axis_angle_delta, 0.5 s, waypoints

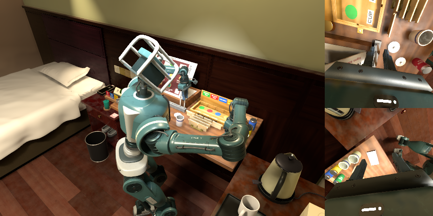R 454 -168 495, 0 0 -100, -94 -35 0, 74. L 385 389 413, 8 -12 -99, -77 -63 1, 26. Base. Camera -71 -865 1239, 18 80 -57, 98 -22 0

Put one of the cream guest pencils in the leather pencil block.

right position: 0.0 0.0 0.0; rotation: -0.87 -0.49 -0.02 0.6
left position: 0.1 -0.1 -3.5; rotation: 0.04 -0.96 0.29 0.1
base: -0.1 0.0 0.0
